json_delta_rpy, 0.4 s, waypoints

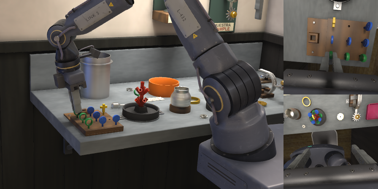R 306 -133 327, 0 0 -100, 0 -100 0, 110. L 436 452 47, 1 -21 -98, -100 -1 -1, 8. Base. Camera -792 911 499, 84 -46 -29, -46 -88 6

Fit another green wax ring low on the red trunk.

{"right": {"position": {"x": 0.5, "y": 0.9, "z": 0.3}}, "left": {"position": {"x": -4.5, "y": -16.5, "z": 31.9}, "rotation": {"roll": 0.1, "pitch": -3.7, "yaw": -0.2}, "grip": 0.00}}
